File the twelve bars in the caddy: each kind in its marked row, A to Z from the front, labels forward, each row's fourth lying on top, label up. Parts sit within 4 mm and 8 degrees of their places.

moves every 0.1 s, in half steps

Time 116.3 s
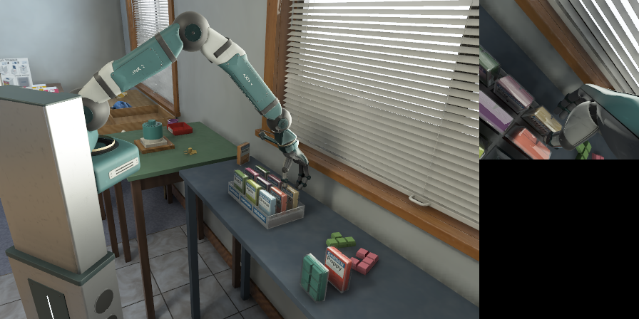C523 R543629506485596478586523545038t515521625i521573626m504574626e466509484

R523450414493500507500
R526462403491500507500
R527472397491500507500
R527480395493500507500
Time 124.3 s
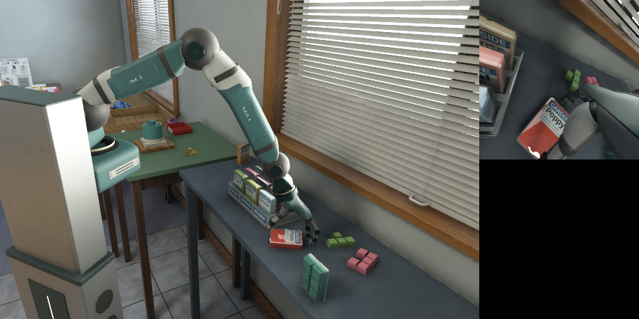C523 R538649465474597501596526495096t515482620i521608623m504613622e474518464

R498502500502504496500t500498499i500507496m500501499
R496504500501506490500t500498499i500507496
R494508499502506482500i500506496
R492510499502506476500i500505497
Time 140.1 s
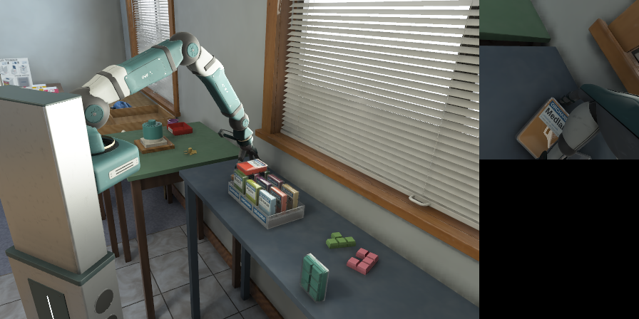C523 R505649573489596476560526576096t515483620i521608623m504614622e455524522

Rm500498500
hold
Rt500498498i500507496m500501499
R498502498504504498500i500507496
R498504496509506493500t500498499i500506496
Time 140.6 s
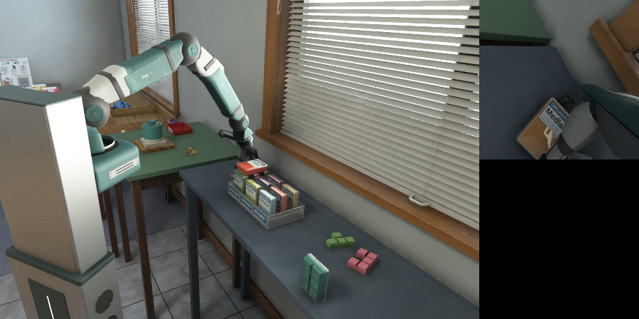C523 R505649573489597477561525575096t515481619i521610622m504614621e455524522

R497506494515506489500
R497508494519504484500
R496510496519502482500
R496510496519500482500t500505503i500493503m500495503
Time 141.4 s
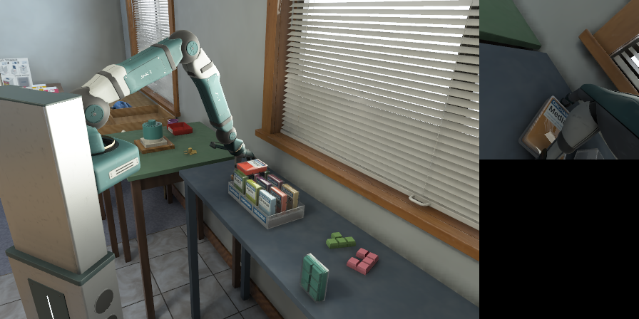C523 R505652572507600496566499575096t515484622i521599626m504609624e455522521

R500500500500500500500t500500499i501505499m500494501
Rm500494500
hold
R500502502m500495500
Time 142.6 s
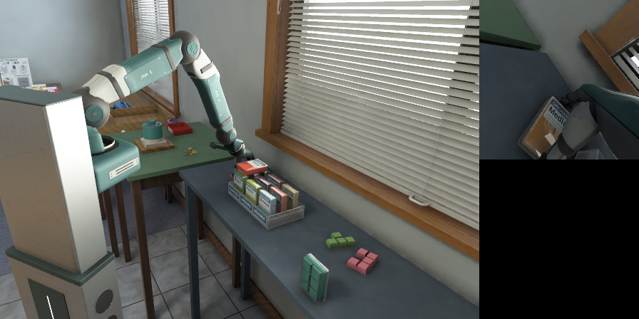C523 R505653572507600496566499575096t515482620i521602626m504591625e455523522

Rt500510503i500496501m500497500
Rt500521505i499488503m500495500
Rt500531505i499482503m500491499
Rt500526504m500487499
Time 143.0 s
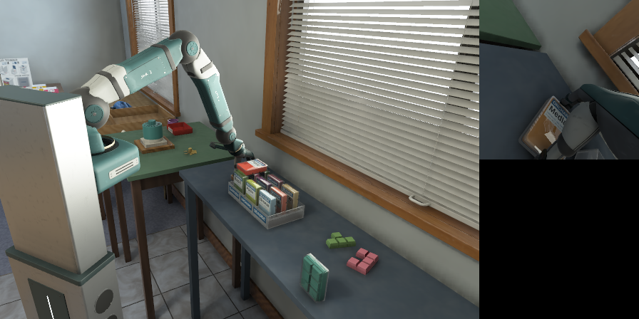C523 R505653572507600496566499575092t515487622i521597627m504592626e455522522

R502498500i500486502m500484498
R502480500m500483498
R500456500t499523503
R500424498
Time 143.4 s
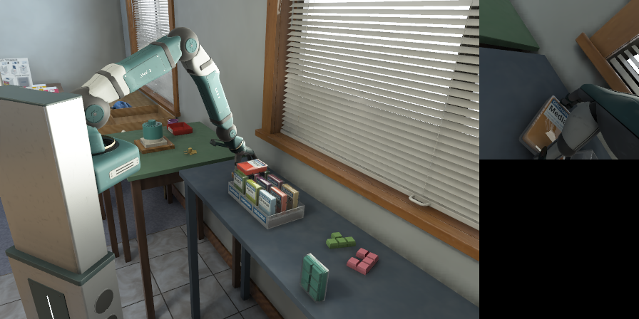C523 R505648572507600496566499575091t516489623i521596627m504593626e454519520

R500402496
R505390488500502500500
R508390475500504500500
R516398454500508500500
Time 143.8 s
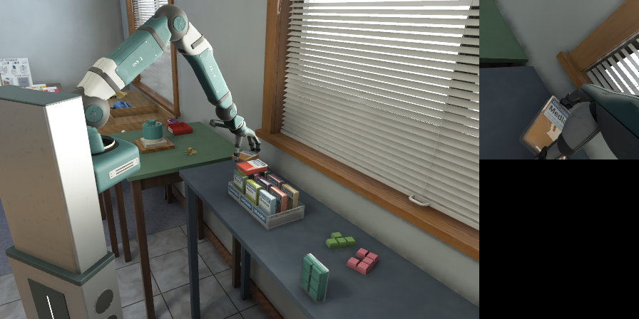C523 R505629571507600496566498575091t516489623i521596627m504593626e447503513

R524414434498512500500
R531436415498514500500t497523503
R536458401498518500500
R539478392498520500500
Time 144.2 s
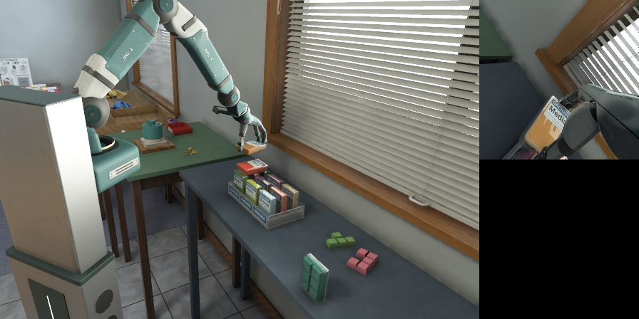C523 R511612553507600495574498567091t515488623i521595627m504593626e443493501

R540490388498520500500
R542504386498520500500
R541514390498520498500
R534538405498518500500
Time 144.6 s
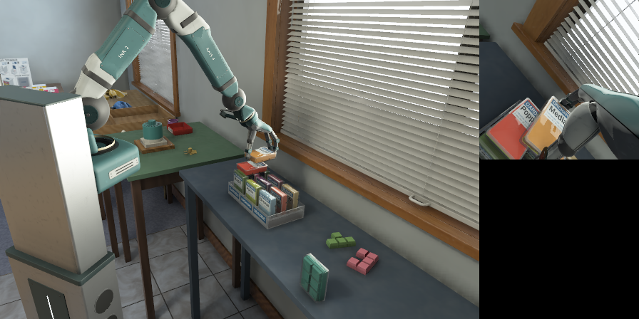C523 R519613531507600493583499555091t514488623i521595627m504593626e445491492

R528554425498514500500
R518556456498508500500t499522503
R508544481
R501524494
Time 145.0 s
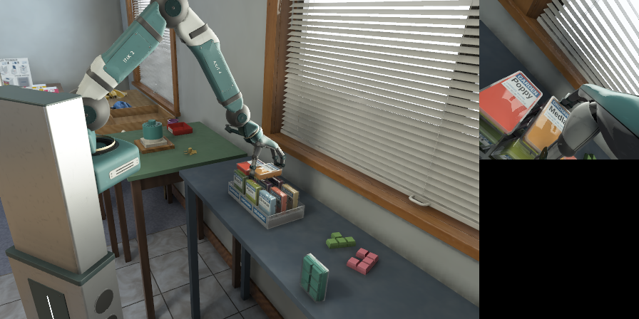C523 R523623521506599492587499550091t514488623i521595627m504593626e453496490

hold
R500500498
hold
hold
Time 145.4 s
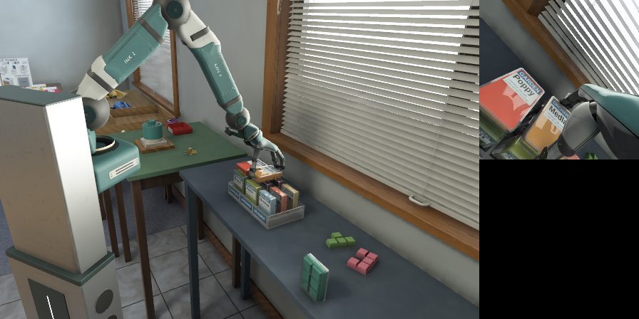C523 R523624521506599491587499550091t514488623i521595627m504593626e454497490

R500506500
R500512498498500502500
R502514498
R502512500
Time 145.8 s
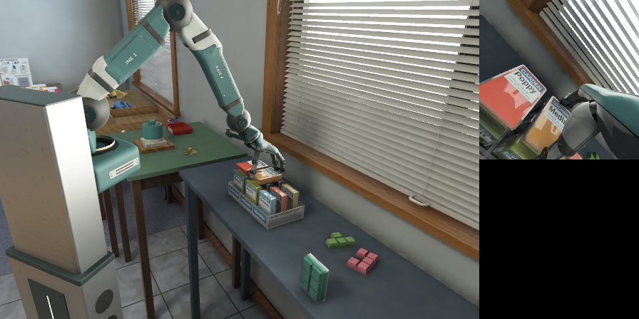C523 R523626521505599491587500550091t514488623i521595627m504593626e455498491

R500506500
R498504500t499515502i500490501m501487499
Rt500505501i500496501m500496500
Rt500499500i500501500m500501500
Rt500496499i500503499m500503500
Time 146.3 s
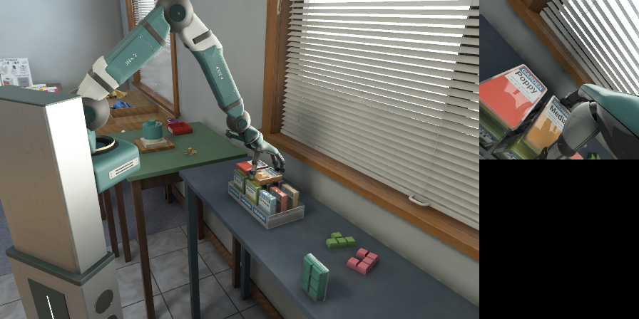C523 R523627521505599491587500550093t514488622i521598627m504595626e455498491

Rt500495499i500503499m500504500
Rt501490495i500517491m500519496
Rt501491495i501521489
Rt501495497i501519489m500513496
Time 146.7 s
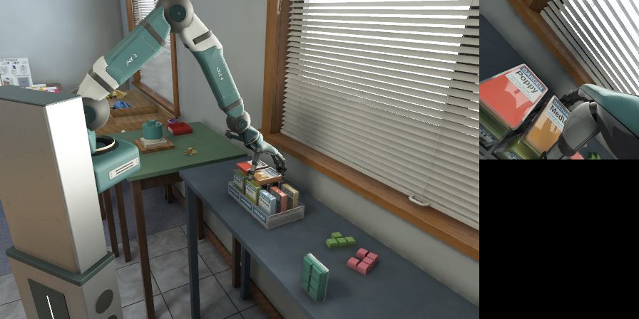C523 R523627521505599491587500550096t515478619i521610621m504610623e455499491

Rt500502500i500504498
Rt501504502i500496503
hold
Rt500502501
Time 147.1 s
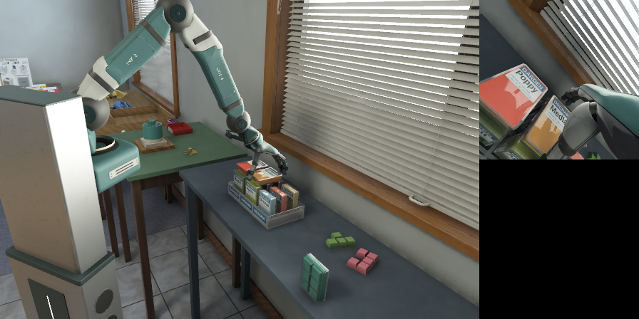C523 R523627521505599491587500550096t516480619i521614620m504613621e455499491

hold
hold
R502480496500504502500
R503462488505510506500t500504502i500495503m500494503
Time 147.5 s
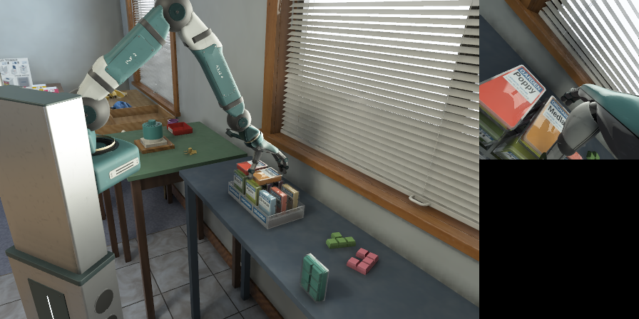C523 R523625520504600491588501548096t515481619i521612620m504613621e455498491

R509460461511528511500t500512505i500489505m500488504
R517474436517546517500i500489505m500488504
R521486422522558522500t500510504i500489503m500489502
R523494416522564522500t500508501i500490501m500487500
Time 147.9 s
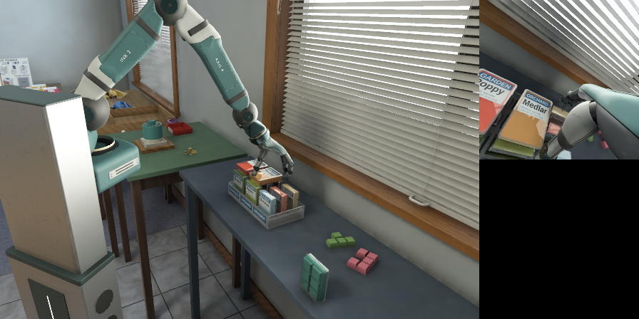C523 R525620510492600503597507522094t515492624i521601625m504601626e453494484

R520500412522566522500t500506500i500488500m500489500
R520502412522566520500t500510500i500489500m500488500
R518502410522566518500i500489500m500488500
R518502410519566516500t500507499i500489500m500488500
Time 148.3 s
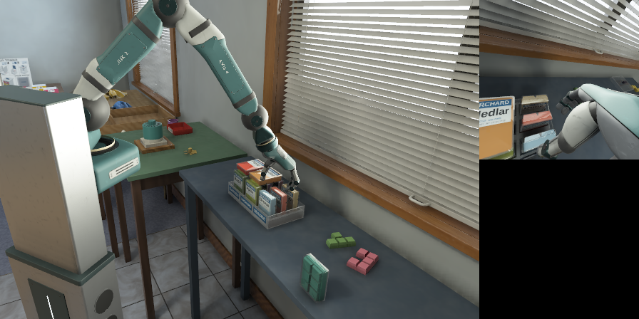C523 R529620493484595525595522476070t515502625i521587626m504586625e455495476

R516502410519566516500t500508500i500491500m500495500
R516502410519568516500t500510500i500495500m500496500
R516502410519568516500t500510500i500497500m500498500
R514502410517568515500t500501500i500497500m500497500
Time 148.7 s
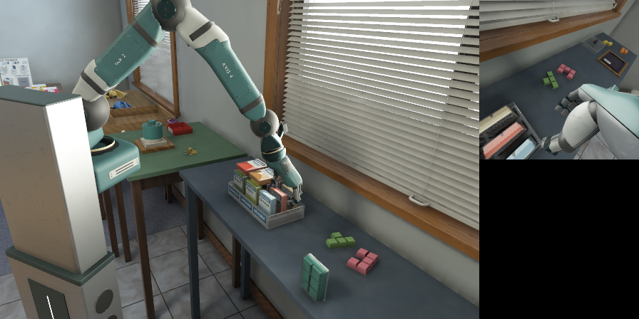C523 R533620474492588548565541436050t515513625i521578626m504579625e458496468

R514502410517568515500t500509499i500491499m500494499
R514502410515568515500t500502500i500498500m500499500
R512502411515568513500t500512498i500495499m500497499
R512502413513568513500t500499500i500505500m500503500
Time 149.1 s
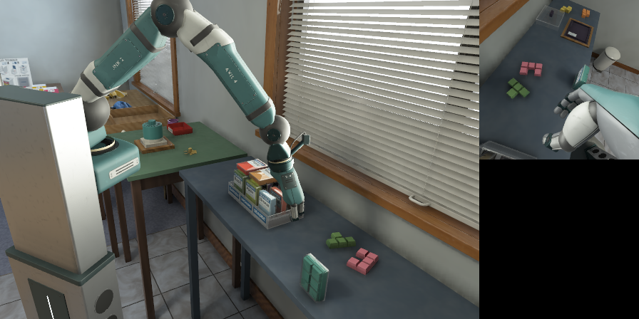C523 R537620456511581557522554419039t515520624i521573625m504575625e460499460

R513502415513568513500
R515502414513570515500
R514500412511570515500
R514500412509570513500
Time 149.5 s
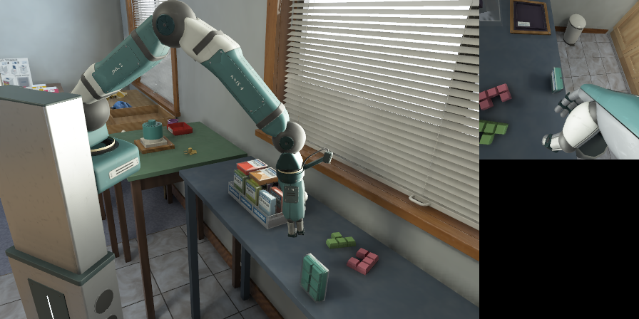C523 R541620438531579554475561425047t515516624i521577625m504578625e462504452

R515500414509570513500
R515502416507568513500
R515504422505566514500
R514506431505558514500
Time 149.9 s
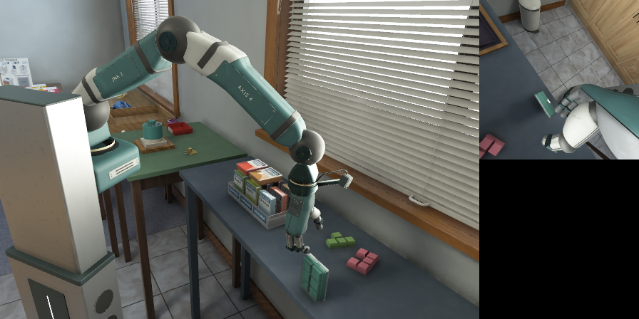C523 R544621423545580541441560446047t515516624i521577625m504578625e466512444

R510512451503542510500
R506516471501524506500
R503512488500512502500
hold
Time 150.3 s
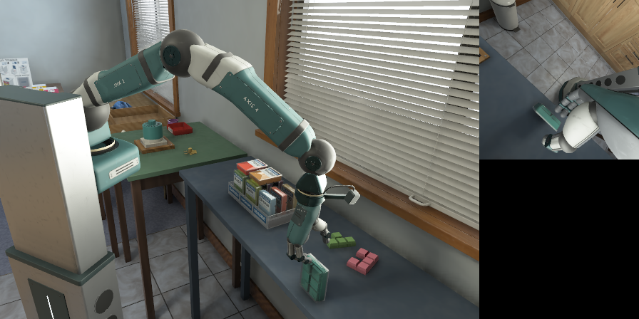C523 R546624415548582532428557462047t515516624i521577625m504578625e469518440

hold
hold
R500500500
R500504500
R502518500
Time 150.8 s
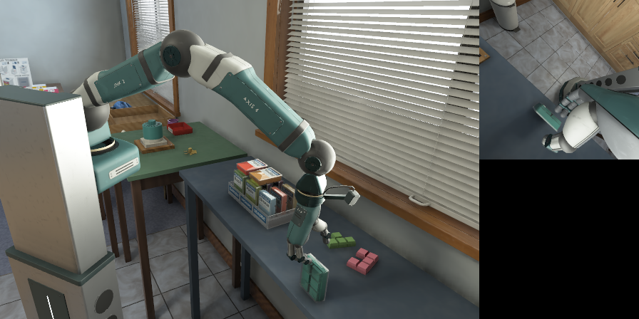C523 R546624415548582532428557461047t515516624i521577625m504578625e469518440

R504536502
R502552502
R500558500t500506500i500496500m500496500
R498552500
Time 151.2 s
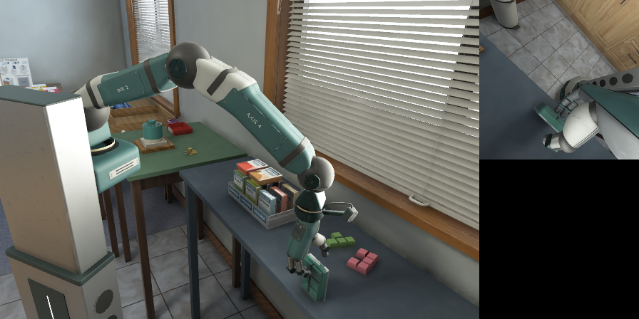C523 R546635415548582532428557461043t515518625i521576625m504576625e471524440

R500540500i500496500m500496500
R500522500t500505500i500496500m500496500
R500510500t500504500i500496500m500496500
Rt500504500i500496500m500496500
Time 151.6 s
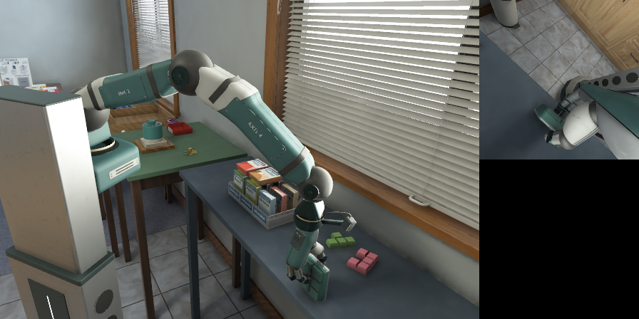C523 R546639415548582532428557461034t515523625i521572625m504572625e473528439

Rt500499500i500501500m500496500
Rt500510498i500495499m500498500
Rt501520494i500488497m500495498
Rt502529490i499482495m500492497
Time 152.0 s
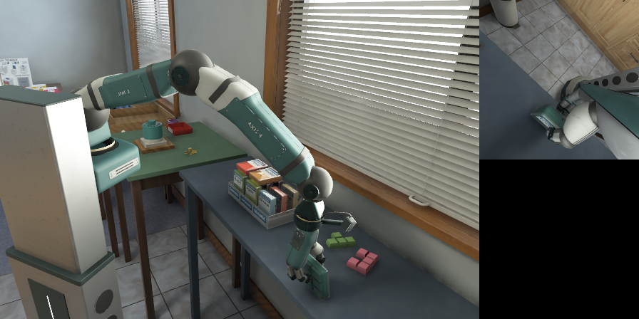C523 R546639415548582532428557461021t515532623i521568624m504569624e473528439

Rt502522492
Ri499483495m500491497
Rt502518494
R500498502500498500500t502519494i500482495m500490498
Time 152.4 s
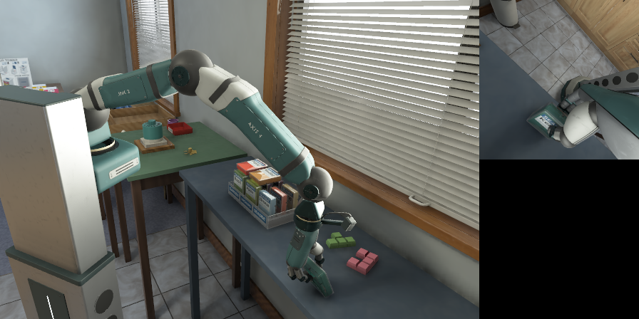C523 R546639415548582532428557461019t515533622i520567625m504568624e473528439

R497490508500486500500
R495482516502470498500
R494472529502452498500t503522492m501492497
R491468537502438498500
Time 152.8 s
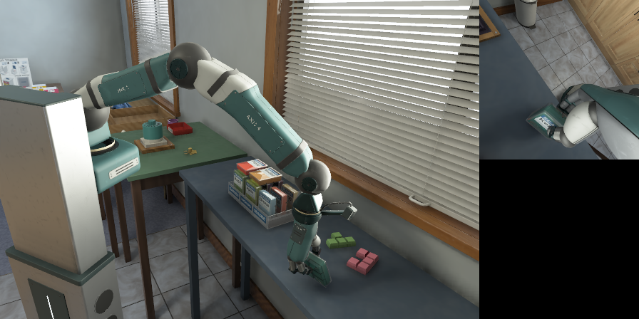C523 R545636419541581541438558448019t515532623i521566625m504567625e472525440

R492466543502430498500
R492472545502426498500
R492476547502424498500
R494480545502426498500
